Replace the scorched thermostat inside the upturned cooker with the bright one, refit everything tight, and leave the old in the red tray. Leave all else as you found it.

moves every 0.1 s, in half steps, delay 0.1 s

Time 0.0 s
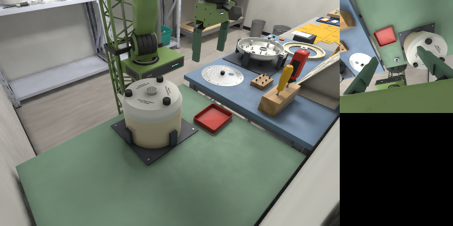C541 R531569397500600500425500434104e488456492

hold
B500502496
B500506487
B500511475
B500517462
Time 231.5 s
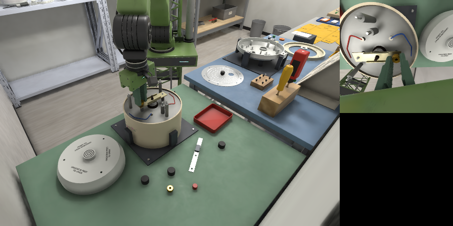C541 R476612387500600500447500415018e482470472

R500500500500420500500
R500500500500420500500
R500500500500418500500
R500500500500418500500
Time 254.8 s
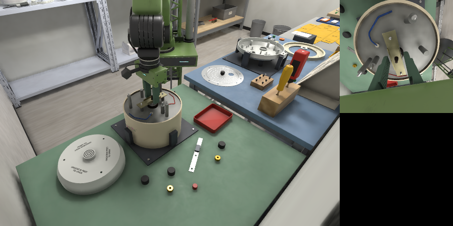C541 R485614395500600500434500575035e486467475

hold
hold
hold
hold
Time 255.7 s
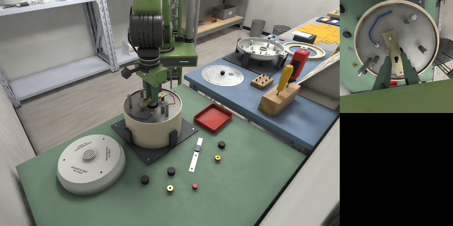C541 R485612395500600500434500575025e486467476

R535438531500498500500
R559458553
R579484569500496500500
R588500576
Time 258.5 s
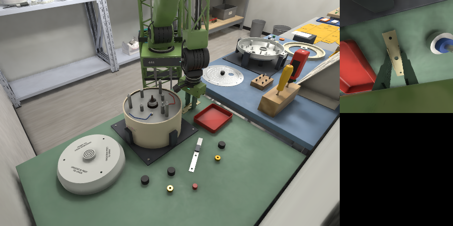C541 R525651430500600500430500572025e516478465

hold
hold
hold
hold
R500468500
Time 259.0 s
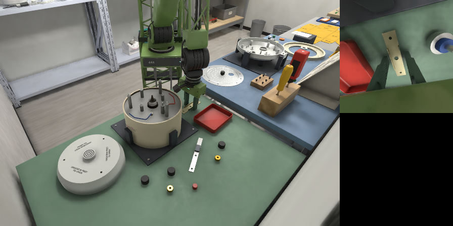C541 R525651430500600500430500572040e516478465

R500434500500498500500
R500406500500490500500
R500394498500480500500
R498382498500474500500
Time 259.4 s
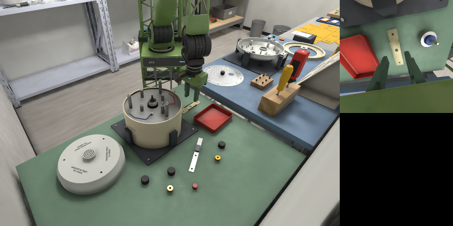C541 R525636430500600500427500568040e513470476

R494380497500470500500
R480388482500466500500
R461398466500462500500
R439424446502462500500
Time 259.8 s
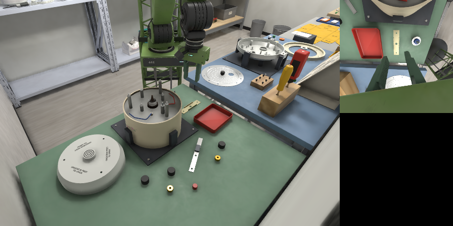C541 R522610428500600499412500548040e507457496

R423452431502464500500
R412478420500466500500
R408494418500468500500
R408502418500470502500
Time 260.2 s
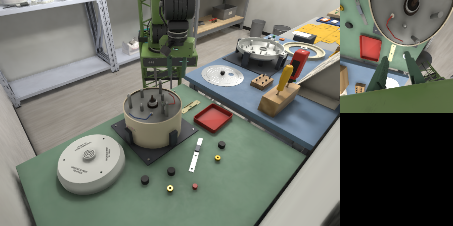C541 R505600412501600500403501523040e497456496

R410508422498472502500
R428528437498478500500
R447550453498484500500
R473560474
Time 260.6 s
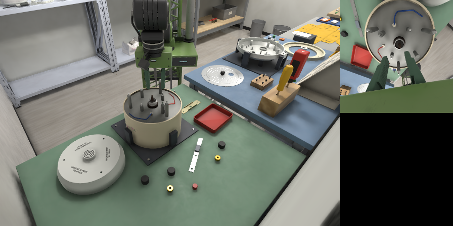C541 R487604397501600500400501504040e488462484

R491554493500498502500
R500544500
R502534500
R500522500
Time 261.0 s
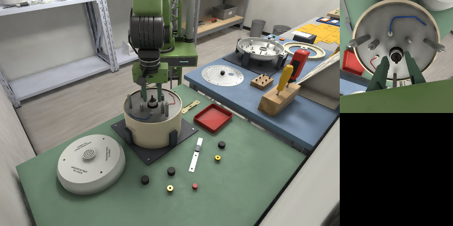C541 R485615395500600501400500502040e487468475

R500512500
R500504502
hold
hold
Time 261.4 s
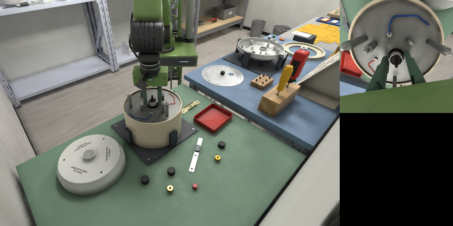C541 R485618395500600500400500502040e487469473

hold
hold
R500502498500500500486
hold
R500500500
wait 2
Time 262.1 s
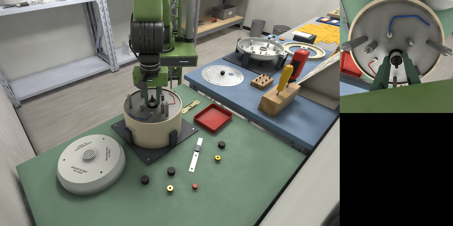C541 R485618395500600500400500502030e487469473

hold
R500500500500500500495
hold
hold
R500478500
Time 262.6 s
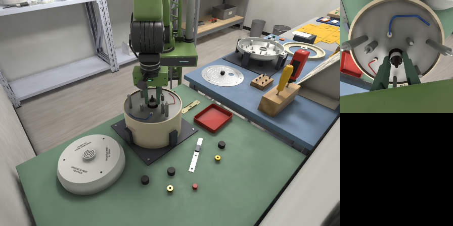C541 R485618395500600500400500502030e487469473

R500454500
R500430496
R496422484
R489442449
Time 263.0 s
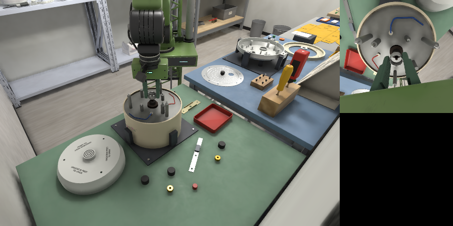C541 R485609395500600500400500502030e487466478

R479472412
R475496388500500500500
R475498388
R475500388
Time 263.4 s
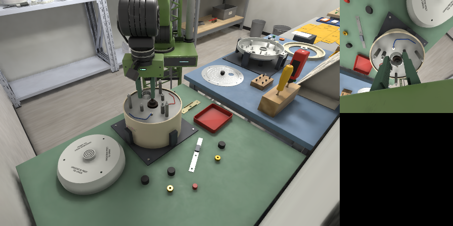C541 R482600378500600501400500502030e485470472

R475504386
R475502386
R475504388
R475512390
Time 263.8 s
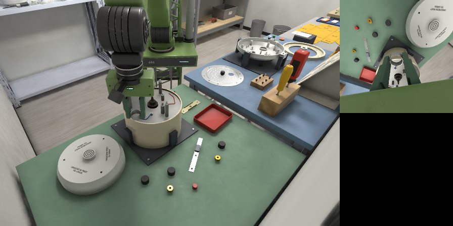C541 R476600354500600501400500502030e482483456

R476524392
R479550404
R482576421
R487596449
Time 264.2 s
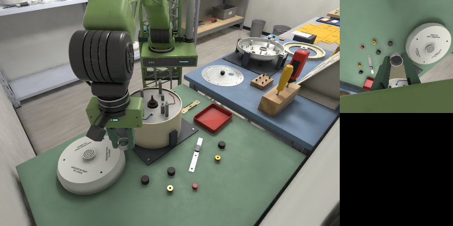C541 R471605331500600501400500502030e479501438

R493608473
R497614490
R500614498
R500600500
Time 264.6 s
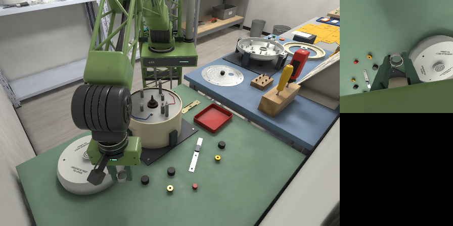C541 R470628323500600500400500502030e477516428

R500586502
R500564500
R500546500
R500526500
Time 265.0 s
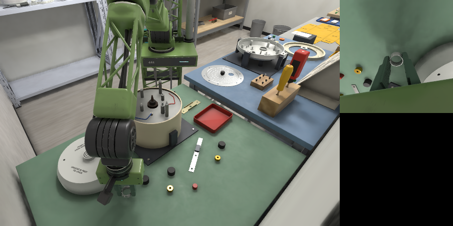C541 R469647323500600500400500502030e477524422

R500514500
hold
hold
hold
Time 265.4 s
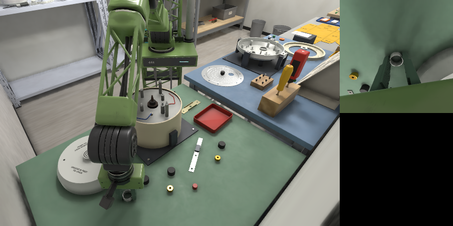C541 R469651323500600500400500502030e477526421

R500500500500500500510
hold
hold
hold
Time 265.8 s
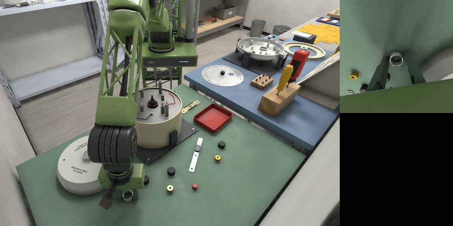C541 R469651323500600500400500502040e477526421

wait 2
R500470500
R500438500
R500408502
R502398500
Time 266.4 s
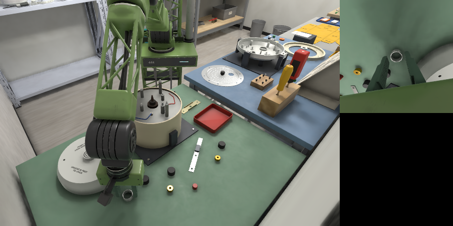C541 R469644323500600500400500502040e477523423

R502386502
R501384506
R504388522
R508396539
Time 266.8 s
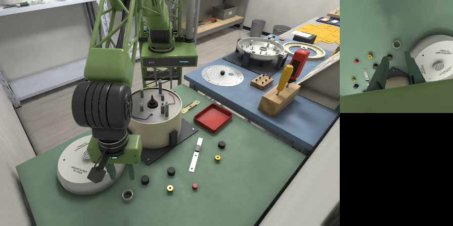C541 R470620324500600500400500502040e478512430

R517418569
R521444592
R524468606
R523488612
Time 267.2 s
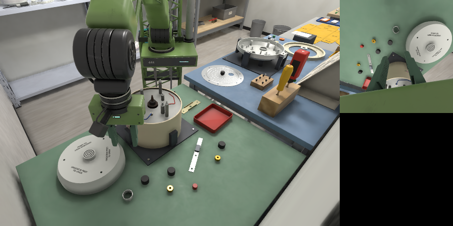C541 R473602338500600499400500502040e480494445

R525498614
R525500614
R527500614
R527500614
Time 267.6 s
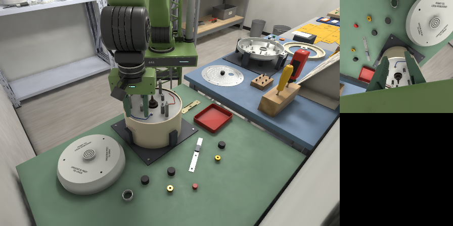C541 R478601363500600499400500502040e483478462

R525500616
R523504610
R518528585
R513554555
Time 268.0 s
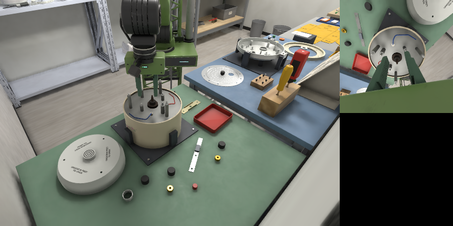C541 R484601388500600499400500502040e486466478

R506562526
R503550508
R500540500
R500532500
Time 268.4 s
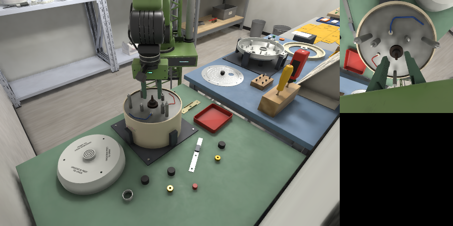C541 R485612395500600500400500502040e487467476

R500520500
R500510500
R500504500
hold
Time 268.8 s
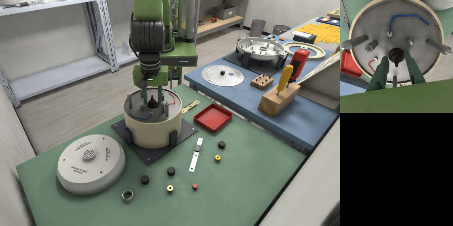C541 R485618395500600500400500502040e487469473

hold
R500500500
hold
hold
R500500500500500500470
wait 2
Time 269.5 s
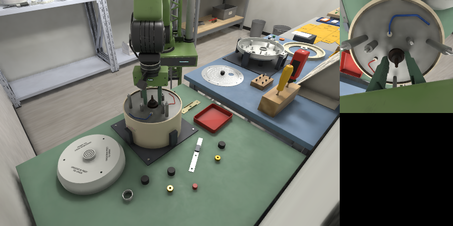C541 R485618395500600500400500502039e487469473

hold
hold
hold
hold
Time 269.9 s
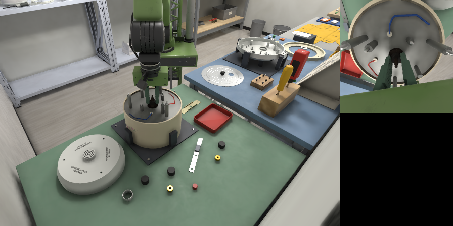C541 R485618395500600500400500502022e487469473

hold
R500478500
R500454500
R500430500
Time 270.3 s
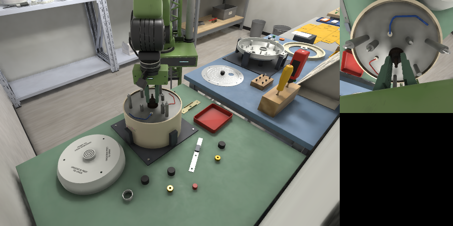C541 R485615395500600500400500502022e487468474

R504420500
R529422507
R560436514
R588464518
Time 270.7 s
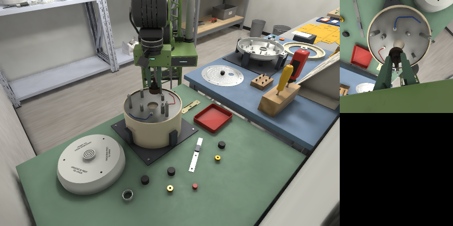C541 R490598396500600500400500502022e488462484

R603488522
R611500524
R611500524
R609502524
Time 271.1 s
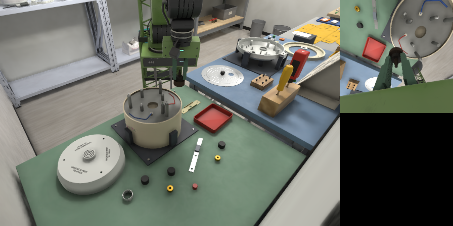C541 R512595401499600500400499502022e498459490

R609506524
R607516524
R601534523
R582560518
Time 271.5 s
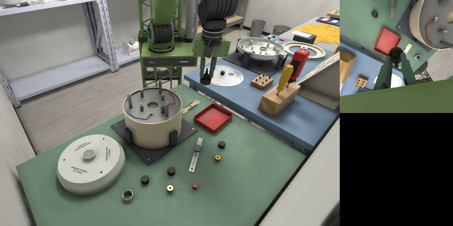C541 R536598406499600500400499502022e510460491

R561584512
R537602507
R516606502
R504596502
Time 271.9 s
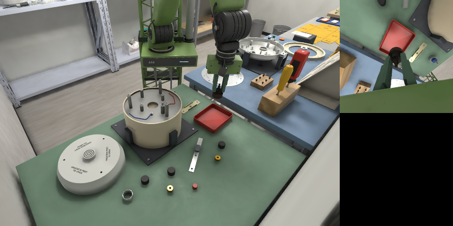C541 R547617409499600500400499502022e520466483

R500582500
R500562500
R500544500
R500524500
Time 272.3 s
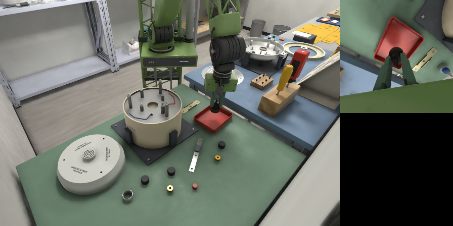C541 R548634409500600500400500502022e525475472

R500512500
hold
R500502500
hold
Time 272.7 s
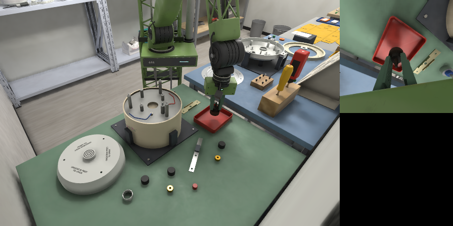C541 R548636409500600500400500502022e526477469

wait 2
R500516500
R500532500
R500538500
R498530502
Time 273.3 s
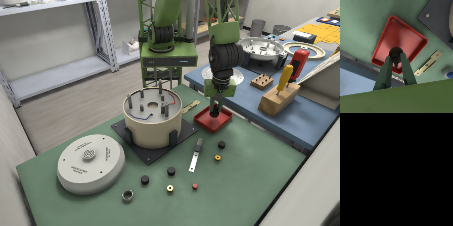C541 R548640409500600500400500502022e527479467

R500520500
R500512500
R500504500
hold
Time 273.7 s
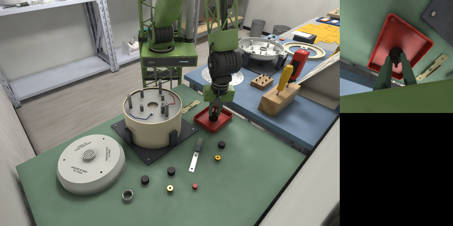C541 R548645409500600500400500502022e528482464

hold
R500502500500500500514
hold
hold
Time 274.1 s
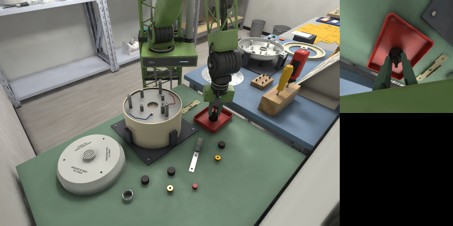C541 R548645409500600500400500501028e528482464

hold
hold
hold
R500470500
R500436500
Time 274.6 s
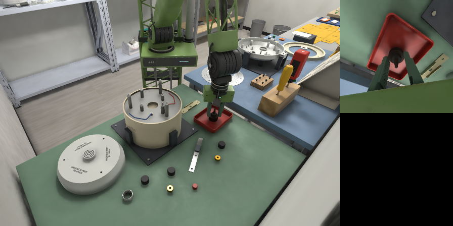C541 R548645409500600500400500502036e528482464

R500408502
R500396500
R494386505
R485386511
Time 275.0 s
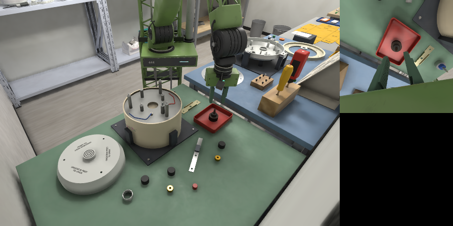C541 R548624409500600500400500501036e523472475

R464400528
R444416546
R428444561
R418472570
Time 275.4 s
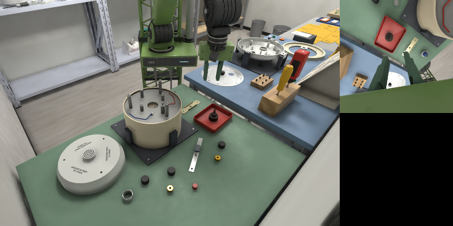C541 R538603417500600500400500501036e514460493

R411492575
R409502577
R415522572
R422546566
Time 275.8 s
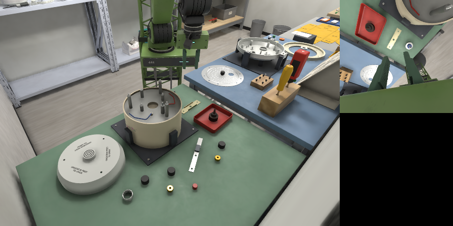C541 R519602433500600499400500502036e503452506

R438574550
R459594534
R479600516
R492590505
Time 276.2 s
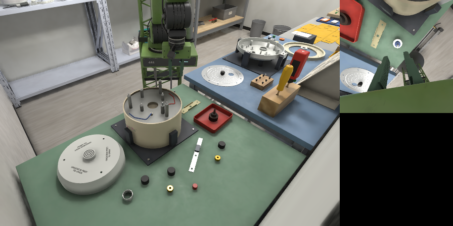C541 R507619443500600500400500502036e499454501

R500568502
R502548500
R500526502
R500514500
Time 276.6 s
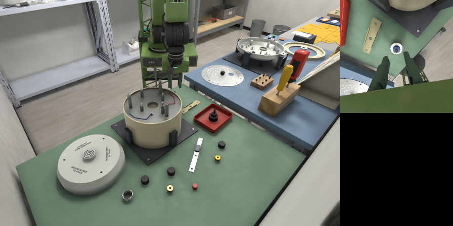C541 R507633443500600500400500502036e501461486

hold
hold
R500500500
hold
hold
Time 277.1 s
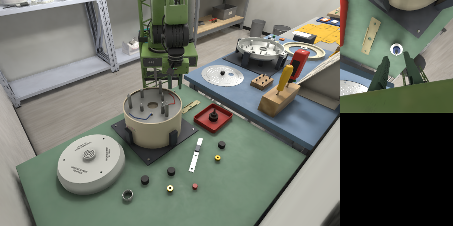C541 R507634443500600500400500502036e501463484

hold
R500514500
R500528500
R500536500
